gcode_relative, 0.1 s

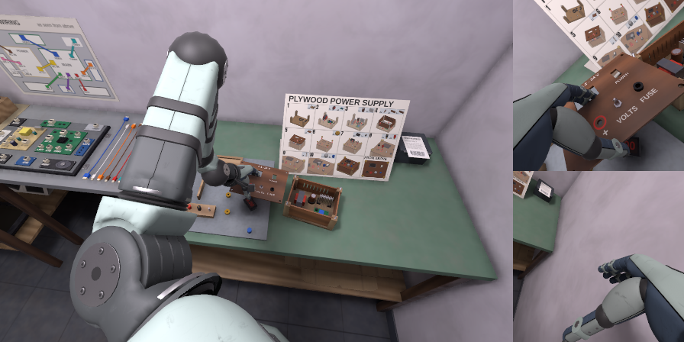R 332 -452 550, 0 0 -100, 100 0 0, 81, tips 13 -10 103, 18 89 104, 3 90 105, -11 90 102. L 415 365 117, 10 -27 -96, -90 -43 3, 74, tips 15 -3 105, 18 -91 103, 3 -87 105, -9 -33 55. Base. Head 43 52. Camera 108 52 764, 45 42 -79, 69 -73 0

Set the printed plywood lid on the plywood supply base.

T2 G91 G1 X11.2 Y-16.8 Z0.8 A0.0 B0.1 C-0.4 S58.9
